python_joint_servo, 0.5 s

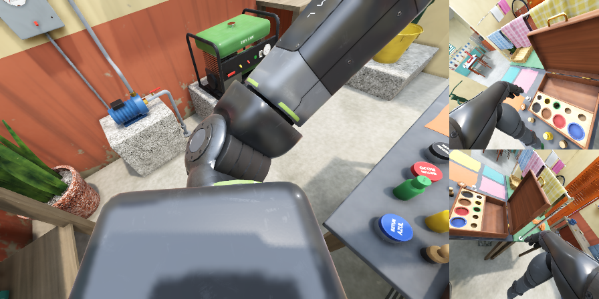R joints 156 71 -92 124 -74 101 -126, 329 -286 1151, 0 0 -100, 100 0 0, 96, tips 15 -12 123, 21 106 124, 4 106 125, -13 107 122, -28 104 102. L joints 137 20 -84 81 91 -97 62, 500 44 1208, 0 0 -100, -100 0 0, 96, tips 15 12 123, 21 -106 124, 4 -106 125, -13 -107 122, -28 -104 102. Torso joints 202. Base. Head 86 52. Camera 61 73 1279, -6 61 -79, 99 -7 -13
right.servo_j([2.722, 1.244, -1.597, 2.163, -1.287, 1.771, -2.195])
right.gripper.move(0.096)
right.move_thumb(0.015, -0.012, 0.123)
right.move_index(0.021, 0.106, 0.124)
right.move_middle(0.004, 0.106, 0.125)
right.move_ring(-0.013, 0.107, 0.122)
right.move_little(-0.028, 0.104, 0.102)
left.servo_j([2.396, 0.348, -1.472, 1.419, 1.596, -1.690, 1.077])
left.gripper.move(0.096)
left.move_thumb(0.015, 0.012, 0.123)
left.move_index(0.021, -0.106, 0.124)
left.move_middle(0.004, -0.106, 0.125)
left.move_ring(-0.013, -0.107, 0.122)
left.move_little(-0.028, -0.104, 0.102)
torso.move(0.202)
base.move(0.000, 0.000, 0.000)
head.move(1.498, 0.909)

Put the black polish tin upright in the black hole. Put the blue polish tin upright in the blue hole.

right.servo_j([2.720, 1.251, -1.599, 2.162, -1.290, 1.771, -2.202])
left.servo_j([2.395, 0.340, -1.474, 1.413, 1.595, -1.690, 1.077])
base.move(-0.043, 0.117, -0.134)
head.move(1.496, 0.909)
